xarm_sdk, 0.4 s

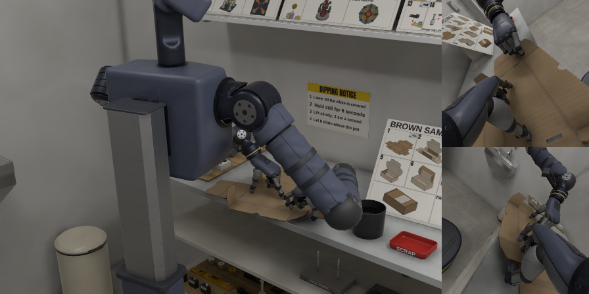R 389 -199 7, 4 21 -98, 16 96 21, 30, tips 16 16 107, 16 79 107, 6 44 74, -10 41 66, -21 39 60. L 478 -43 12, 1 1 -100, -2 100 1, 73, tips 15 12 123, 15 -108 123, 6 -44 75, -10 -40 66, -22 -39 60. Base. Camera -1137 -871 878, 79 49 -36, 51 -86 -4
right.set_servo_cartesian([389.3, -199.5, 7.3, 167.8, 0.0, 170.4])
right.set_gripper_position(270)
right.move_thumb(16.2, 15.7, 107.0)
right.move_index(15.8, 78.7, 107.4)
right.move_middle(6.2, 43.6, 74.5)
right.move_ring(-10.1, 40.7, 66.2)
right.move_little(-21.5, 39.2, 60.1)
left.set_servo_cartesian([477.6, -43.2, 11.8, 179.5, 0.4, -178.6])
left.set_gripper_position(645)
left.move_thumb(14.9, 11.9, 123.1)
left.move_index(15.1, -108.4, 122.5)
left.move_middle(6.2, -43.7, 74.5)
left.move_ring(-10.0, -39.9, 66.0)
left.move_little(-21.6, -38.7, 59.9)
base.move(0.0, 0.0, 0.0)

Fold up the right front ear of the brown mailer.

right.set_servo_cartesian([391.7, -158.8, 38.0, 168.0, 0.1, 170.4])
right.set_gripper_position(271)
right.move_thumb(16.3, 15.9, 106.3)
right.move_index(15.6, 78.7, 107.3)
right.move_middle(6.2, 42.9, 74.5)
right.move_ring(-10.1, 40.8, 66.2)
right.move_little(-21.1, 39.0, 60.4)
left.set_servo_cartesian([476.5, -42.4, -1.4, 179.9, -0.1, -178.7])
left.set_gripper_position(512)
left.move_thumb(15.9, 0.5, 126.0)
left.move_index(15.4, -110.7, 121.2)
left.move_middle(6.2, -43.5, 74.7)
left.move_ring(-10.1, -40.4, 65.9)
left.move_little(-21.3, -38.7, 60.0)
